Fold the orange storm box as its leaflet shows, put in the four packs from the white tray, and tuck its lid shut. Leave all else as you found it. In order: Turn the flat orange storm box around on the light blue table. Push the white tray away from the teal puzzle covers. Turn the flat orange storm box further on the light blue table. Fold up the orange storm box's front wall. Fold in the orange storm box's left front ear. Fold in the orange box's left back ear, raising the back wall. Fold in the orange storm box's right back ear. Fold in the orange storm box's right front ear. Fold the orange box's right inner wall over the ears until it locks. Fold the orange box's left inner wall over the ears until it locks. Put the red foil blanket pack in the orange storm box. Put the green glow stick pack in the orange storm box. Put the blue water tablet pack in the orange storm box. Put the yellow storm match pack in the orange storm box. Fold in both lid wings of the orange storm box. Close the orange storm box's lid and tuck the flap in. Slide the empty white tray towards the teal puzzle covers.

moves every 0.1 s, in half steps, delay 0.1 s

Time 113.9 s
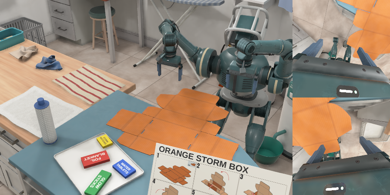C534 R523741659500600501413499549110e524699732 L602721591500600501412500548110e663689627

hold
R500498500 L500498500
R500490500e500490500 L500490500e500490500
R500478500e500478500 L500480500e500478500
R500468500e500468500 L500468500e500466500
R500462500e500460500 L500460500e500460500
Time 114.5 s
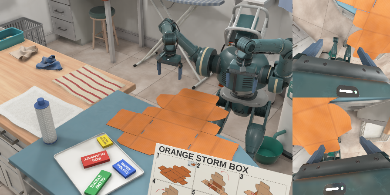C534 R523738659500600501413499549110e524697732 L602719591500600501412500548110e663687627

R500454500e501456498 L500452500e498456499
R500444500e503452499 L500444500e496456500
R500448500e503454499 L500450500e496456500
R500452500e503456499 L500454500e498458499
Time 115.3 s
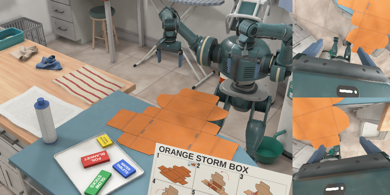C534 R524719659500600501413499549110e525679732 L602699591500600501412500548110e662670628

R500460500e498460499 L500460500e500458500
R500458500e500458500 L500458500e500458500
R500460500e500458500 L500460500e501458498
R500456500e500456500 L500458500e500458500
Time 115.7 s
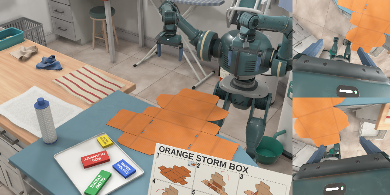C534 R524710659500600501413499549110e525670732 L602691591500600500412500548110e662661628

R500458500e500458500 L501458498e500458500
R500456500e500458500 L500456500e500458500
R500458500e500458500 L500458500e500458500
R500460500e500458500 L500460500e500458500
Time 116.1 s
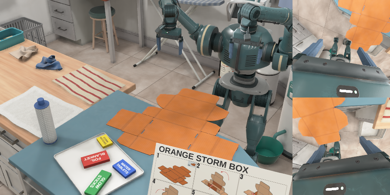C534 R524701659500600501413499549110e525661732 L602681591500600500412500548110e662652627

R500460500e500458500 L500460500e500458500
R500458500e500458500 L500458500e500458500
R500458500e500458500 L500458500e500458500
R500460500e500460500 L500458500e500458500
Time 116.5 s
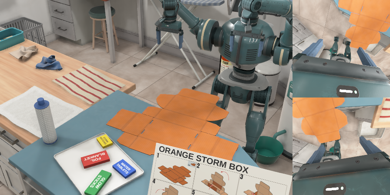C534 R524692659500600501413499549110e525652732 L602673591500600501412500548110e662643628

R500464500e497462501 L500464500e503458499
R500472500e495462502 L500472500e507458499
R500482500e497474501 L500482500e505470498
hold
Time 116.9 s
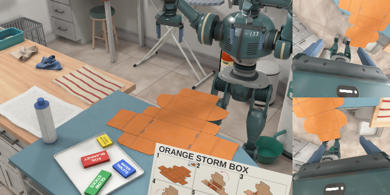C534 R524685659499600501413499549110e524644732 L602665591500600500412500548110e663634627

hold
hold
hold
L500498500
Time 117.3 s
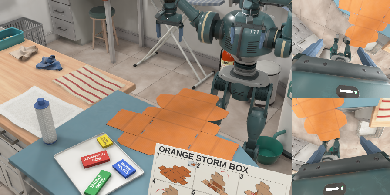C534 R523684659500600501413499549110e524643732 L602664591500600501412500548110e663633627

R500498500 B501500499
B510501494
B524503486
B535504479
B536504479
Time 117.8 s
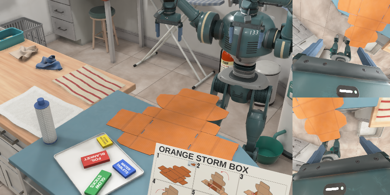C534 R522683658499600500414499550110e523643731 L598664589500600500413500550110e660633623

B524502486
hold
B501500499
hold
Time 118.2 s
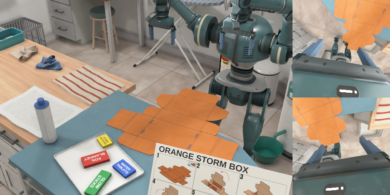C534 R514684651500600501416499554110e520643725 L588665578501600501416500554110e651633612

B502500498
B504500497
B506501497
B506501497
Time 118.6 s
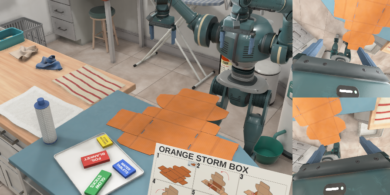C534 R514684652500600501416499555110e520643726 L587664579500600501416500554110e651633611

B507501496
B508501495
B509501495
B509501495
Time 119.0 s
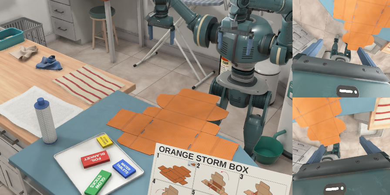C534 R513684651500600501417499556110e519643724 L585664577500600500416500555110e649633608

B509501494
B510501494
B511501494
B511501494
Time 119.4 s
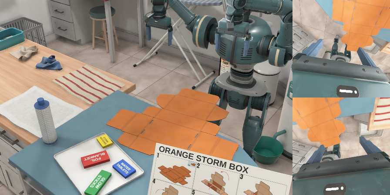C534 R510684649500600501418499557110e517643722 L581664574500600500417500556110e646633605

B511502493
B511502493
B511501493
B510501494
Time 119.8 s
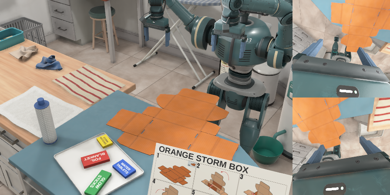C534 R507684647500600501419499558110e516643720 L577664571500600500418500558110e642633600

B510501494
B510501494
B510501494
B509501494
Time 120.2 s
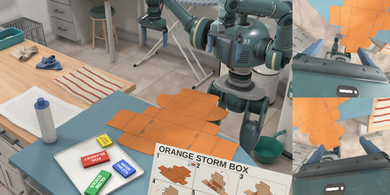C534 R504684646500600501420499560110e515643718 L573664568500600500420500559110e638633596

B509501495
B508501495
B507501496
B506501496
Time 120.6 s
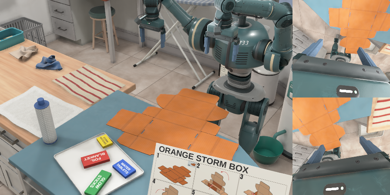C534 R502684644500600501421499561110e513643717 L569664565500600500421500561110e635633592

B505501497
B504500497
B503500498
B502500499
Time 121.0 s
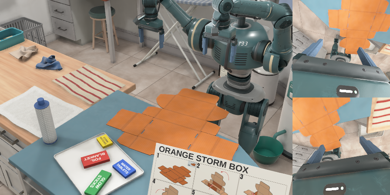C534 R500684643500600501422499562110e513643716 L567664564500600500421500561110e633633590

hold
B501500500
hold
B502501499
